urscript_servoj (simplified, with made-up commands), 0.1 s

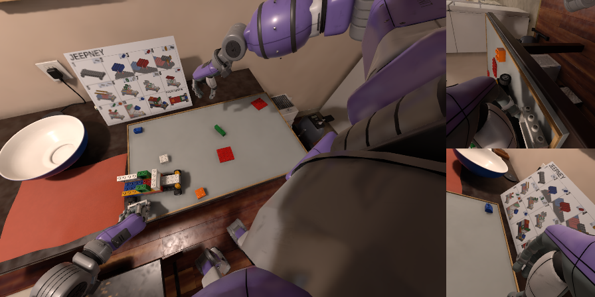R joints 121 68 -122 100 89 -29 1, 515 -298 177, 0 0 -100, 86 50 0, 28, tips 15 25 124, 24 68 125, 6 68 125, -10 40 66. L joints 54 66 -88 113 45 1 -70, 365 138 34, 75 -22 -62, 33 94 6, 38, tips 14 -11 125, 15 -85 128, 6 -44 72, -10 -40 64. Torso joints 465. Base. Head -41 61. Camera 120 -43 584, 37 -32 -87, -66 -75 0
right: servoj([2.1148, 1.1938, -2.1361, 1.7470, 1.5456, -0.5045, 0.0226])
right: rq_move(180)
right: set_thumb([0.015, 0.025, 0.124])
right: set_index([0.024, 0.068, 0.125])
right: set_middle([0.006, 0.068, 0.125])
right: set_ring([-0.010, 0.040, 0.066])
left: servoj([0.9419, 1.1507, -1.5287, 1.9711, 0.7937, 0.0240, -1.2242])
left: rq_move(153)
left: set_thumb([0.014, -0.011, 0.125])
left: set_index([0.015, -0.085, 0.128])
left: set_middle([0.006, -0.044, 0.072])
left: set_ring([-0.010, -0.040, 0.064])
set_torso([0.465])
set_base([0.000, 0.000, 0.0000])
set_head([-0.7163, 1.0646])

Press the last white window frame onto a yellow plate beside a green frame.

right: servoj([2.1132, 1.1916, -2.1355, 1.7428, 1.5506, -0.5038, 0.0183])
right: set_index([0.024, 0.067, 0.125])
right: set_middle([0.007, 0.069, 0.125])
left: servoj([0.9433, 1.1335, -1.5420, 1.9428, 0.7888, 0.0378, -1.2220])
left: rq_move(166)
left: set_thumb([0.015, -0.009, 0.124])
left: set_index([0.015, -0.088, 0.127])
set_base([0.000, 0.000, -0.0001])
